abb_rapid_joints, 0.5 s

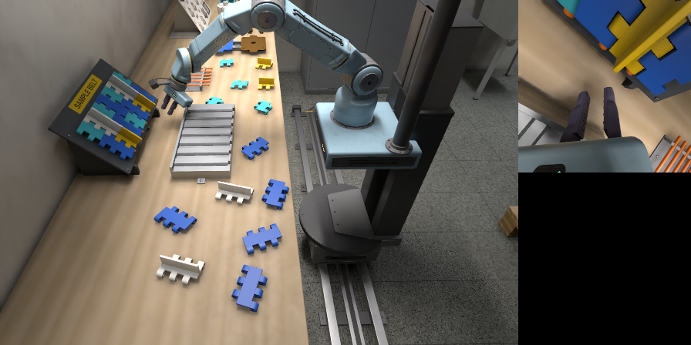R joints -13 50 -23 85 59 32 62, 752 23 70, 54 16 -83, 73 -59 35, 22. Torso joints 485. Base. Camera 417 1092 738, 0 -73 -68, -100 1 -1
MoveAbsJ [-13.1,49.7,-23.3,85.4,58.9,32.0,62.3], vmax, fine, tool0;
g_MoveTo 22.0;
Set_torso [484.6];
Set_base [0.0,0.0,0.0];

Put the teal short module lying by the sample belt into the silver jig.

MoveAbsJ [-10.6,50.4,-21.7,87.4,77.2,29.9,78.5], vmax, fine, tool0;
